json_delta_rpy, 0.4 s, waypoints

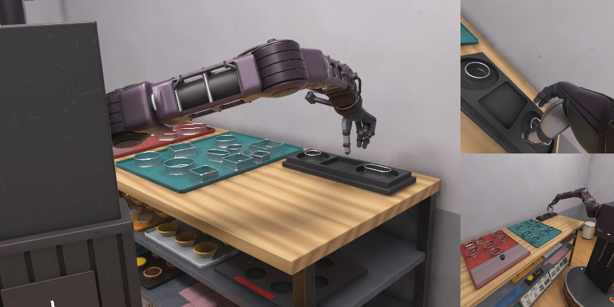R 122 -716 88, -1 -1 -100, 43 -90 0, 50, tips 13 8 105, 20 70 106, 5 71 106, -8 34 53, -18 33 47. Base. Camera -847 -66 428, 91 -31 -29, -33 -94 -5

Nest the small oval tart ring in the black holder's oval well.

{"arm": {"position": {"x": 120.9, "y": 95.2, "z": 0.1}, "rotation": {"roll": 0.4, "pitch": -0.3, "yaw": 4.1}, "thumb": {"thumb_x": 0.2, "thumb_y": -0.3, "thumb_z": 0.0}, "index": {"index_x": 0.0, "index_y": 0.2, "index_z": 0.0}, "middle": {"middle_x": 0.0, "middle_y": 0.9, "middle_z": 0.0}, "ring": {"ring_x": 0.1, "ring_y": 0.1, "ring_z": 2.7}, "little": {"little_x": 0.9, "little_y": -0.3, "little_z": 3.3}}, "base": {"forward": -0.1, "left": 0.1, "turn_left": 0.0}}
